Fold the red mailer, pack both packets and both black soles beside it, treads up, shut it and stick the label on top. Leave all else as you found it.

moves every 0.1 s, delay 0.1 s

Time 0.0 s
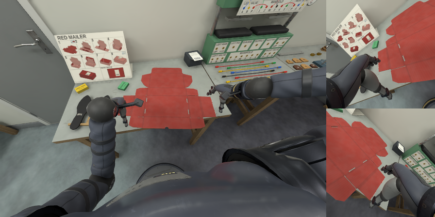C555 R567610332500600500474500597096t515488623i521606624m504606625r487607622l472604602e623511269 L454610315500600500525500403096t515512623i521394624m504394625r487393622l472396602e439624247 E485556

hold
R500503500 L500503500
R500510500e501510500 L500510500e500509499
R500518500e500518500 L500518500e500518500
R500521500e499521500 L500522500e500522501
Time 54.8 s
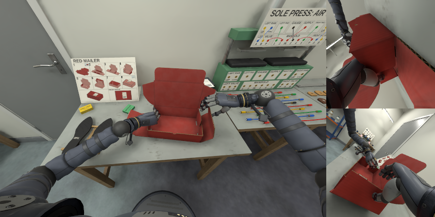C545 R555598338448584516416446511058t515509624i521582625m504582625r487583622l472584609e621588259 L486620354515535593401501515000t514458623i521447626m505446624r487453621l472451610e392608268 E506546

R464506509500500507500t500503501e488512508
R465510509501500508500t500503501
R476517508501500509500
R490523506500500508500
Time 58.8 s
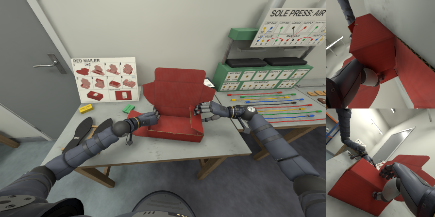C545 R549610339430569518431428509056t515511625i521583625m504582625r487583622l472584609e614600256 L486620354515535592401501515000t514458623i521447626m505446624r487453621l472451610e392608268 E506546

R495506504502503483500t500501499
R494507504502503482500
R494507504502503482500
R494508504503504482500t500499500
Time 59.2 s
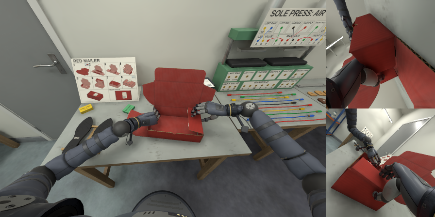C545 R548612339449583523416446510055t515512624i521583625m504582625r487583622l472584609e617596257 L486620354515535592401501515000t514458623i521447626m505446624r487453621l472451610e392608268 E506546

R494508504504504483500t500500501i500498500m500499500r500499500
R495509504505503483500
R496511503506503483500t500504500r500494500l500495500
R496511503507503484500t501509499i500496500m500498500r500499500l500499500e505489503
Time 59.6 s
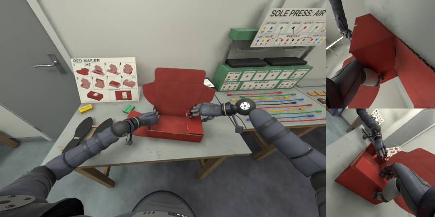C545 R547615339474591531406469512055t515512625i521582625m504582625r487582622l472584609e620590258 L486620354515535592401501515000t514458623i521447626m505446624r487453621l472451610e392608268 E506546

R497512503508503485500t501511499i500495500r500496500l500496500
R499514502511503487500t501506500i500497500
R500514502512502490500t501506500i500496500m500498500r500496500l500495500
R500513502511501494500t501507500i500495500m500497500r500496500l500496500
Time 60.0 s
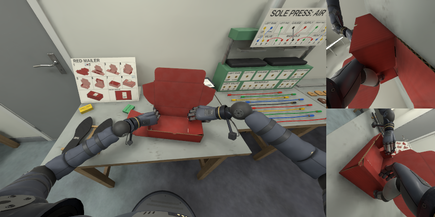C545 R547618339494589546402487513047t515517624i521578625m504580625r487577622l472579609e622587258 L486620354515535592401501515000t514458623i521447626m505446624r487453621l472451610e392608269 E506546

R501511503510501496500t501507499m500497499l500496500
R502510502510501497500t501509499i500496500m500496500r500497500
R503510503509501498500t502510499i500495500m500496500r500497500l500497500
R503509503507501499500t502510499i500494499m500496500r500497500
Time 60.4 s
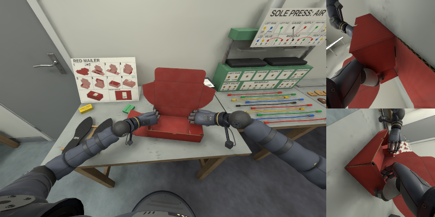C545 R548621339500580559401491513039t514522624i521575625m504576625r487573622l472575609e624588253 L486620354515535592401501516000t514458623i521447626m505446624r487453621l472451610e392608269 E506546

R502509504506501499500t502510498i500493498m500496499r500497500l500497500
R502508504505500499500t502511498i500492498m500496499r500496500l501497500
R503508504505500499500t503511498i500492499l501497500
R503508503505501500500t503511498m500497500
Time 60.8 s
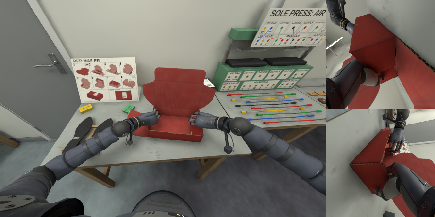C545 R549622339502574567401492513029t514527623i521571624m504571624r487569622l472571609e625589249 L486620354515535592401501516000t514458623i521447626m505446624r487453621l472451610e392608269 E506546

R504510505504501503500t503511498i499491499m500497500r500498500l500498500
R507513508502500507500t504512497i499489498m500497500l500498500
R508514510501500507500t504513497i499487498m500497500r500498500l500497500
Rt504513496i500487497m500496499r500498500
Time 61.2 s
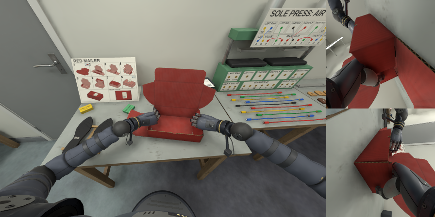C545 R550624339498570572402485512022t514532623i521570625m504568624r487566622l473569609e626589245 L486620354515535592401501516000t515458623i521447626m505446624r487453621l472451610e392608269 E506546

Rt504512497i500486497m500494499r500498500l500498500
R503509507t505513496i500486496m500494498r500498500l500498500
R503512507t505515496i499485496r500498500
R503515507t505516495i499485496m501494498r500498500l500498500
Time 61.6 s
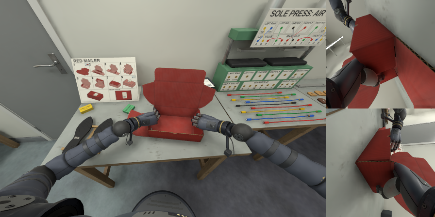C545 R551624340497569573402483512018t513534622i521567625m504566624r487564622l473566609e627588244 L486620354515535592401501515000t515458623i521447626m505446624r487453621l472451610e392608269 E506546

R502518507t506517494m501494498r500496499
R502521507497501498500t507517494i500485495m500493498r500495498
R501525507496500494500t505520493i500488497m500495499
R501529507496500490500t506521493i500488497
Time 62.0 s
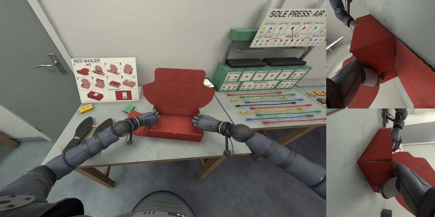C545 R551625340498568573402484512013t512535622i521564624m504564623r487563621l473564609e627589245 L486620354515535592401501515000t515458623i521447626m505446624r487453621l472451610e392608270 E506546

R501532507496500489500t506521492i500489497
R500535507497500490500t507522491m500497499
Rt508522491i500489496m500497499
R500505508499500500500t508523490 L500506508499500500500
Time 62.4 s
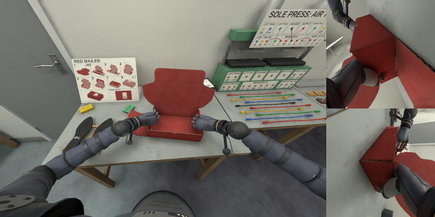C545 R551627341506571571401496513010t509536621i521561624m504561623r487560620l473564609e625590249 L486621355515535592401501515000t515458623i521447626m505446624r487453621l472451610e392608270 E506546

R500505508
Rt508525490i499486496m500494499l500497500
hold
R501507500r501498500 L502506500
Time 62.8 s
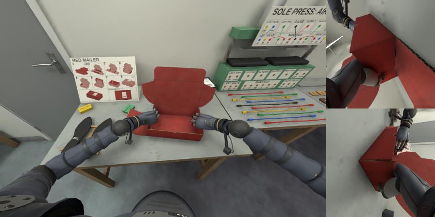C545 R551625340506571570401495513009t510537621i520561624m504561624r487561621l473563609e625589246 L486620354514535592401501515000t515458623i521447626m505446624r487453622l472451610e392608268 E506546

Ri500486495
R501510500500500499500
R501515499500500498500m501494497r500497499
R501520498
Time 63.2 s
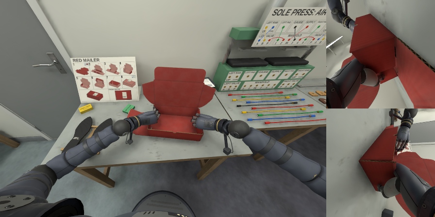C545 R551626340507571570401496513008t510538622i521561624m504561624r488561621l473561609e625590246 L486620354514535592401501515000t515458623i521447626m505446624r487453622l472451610e393608268 E506546

R502524498500499498500
R502528497
R502533497500499497500
R502537496500499497500 L502506500
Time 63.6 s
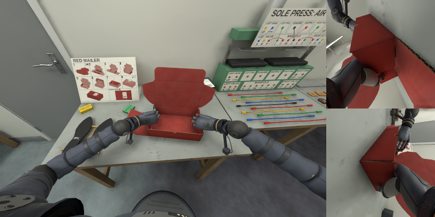C545 R552626340508571570401497514007t509538621i520560624m504560623r488560621l473561609e625590247 L486620355514535593401501515000t515458623i521447626m505446624r487453622l472451610e393608269 E506546

R503541496
R502502503500500500500 L502502503500500500500
hold
R501503506t510526489i500486495m500494499
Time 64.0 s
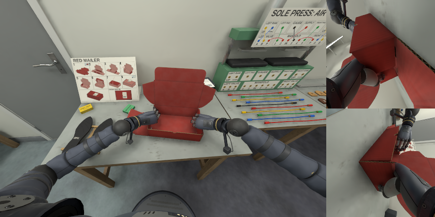C545 R552626339509575566401499515007t509538621i521560624m505560623r488560621l473561609e625590248 L486620355514535593401501515000t515458623i521447626m505446624r487453622l472451610e393608268 E506546

Rm500493498l500498500 L500502500
hold
hold
hold
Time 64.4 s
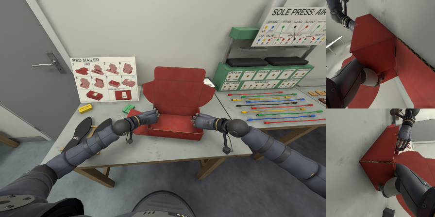C545 R551626340509572569401498515006t509539622i522559624m505560624r488560621l472560609e624590247 L486620355514535593401501515000t515458623i521447626m505446624r487453622l472451610e393608268 E506546

hold
R500501500 Lt503471485
R500499500
hold
R499499501t506523490i498487495
Rt505517494i498490496m500496498r500498500
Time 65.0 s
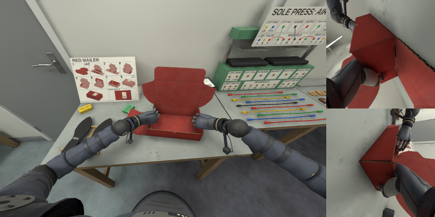C545 R551626340509572569401499515006t510539622i522559625m505560624r488560621l473560609e624590247 L486620354514535593401501515000t515458623i521447626m505446624r487453622l472451610e392608268 E506546

Rt505518493m500495498
Rt505517493
hold
R500500500t505522491i500488496m500494498r500497499
R500501500t504518493i500491497m500496498
Rt503517494
R500502500t503515495i499492497r501498499
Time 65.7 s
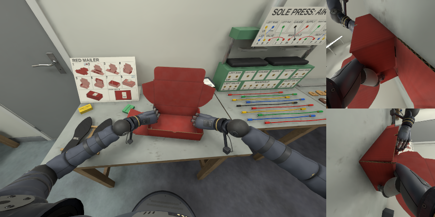C545 R551626340509572569401498514007t509538622i521559625m505560624r487560621l473560609e624590247 L486620354514535593401501514000t515458623i521447626m505446624r487453622l472451610e392608268 E506546

R500502500t502512496i500494498m500497499
R500502501t502509497i500496498m500498499r500499500
R500503501t502506498i500497499m500499499r499500500 L500503500499500500500
L500505499497500500500r501501499
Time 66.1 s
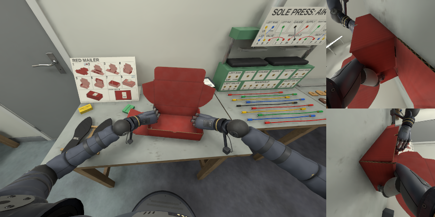C545 R551626340509572569401498514008t509537622i521560625m505560624r488560621l473560609e624590247 L486620355514535593401501514000t515458623i521447626m505446624r487453622l472451610e393608268 E506546

Rr500499500 L500508498496501501500
Rt501510497i500495498m500497499 L500512497494501501500r501505497
Rt501511496i500494498 L500515496493500501500
Rr501498499 L500518496492500501500
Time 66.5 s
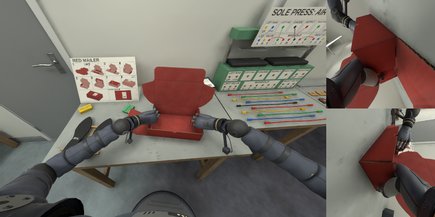C545 R551626340509572569401498514009t509537622i521560625m505560624r487560622l473560609e624590247 L486620355514538591401501515000t514458623i521447626m505446624r487452621l472451610e392607269 E506546

L500520495492500501500
L499520495493500502500
Rr500499500 L500520495
hold
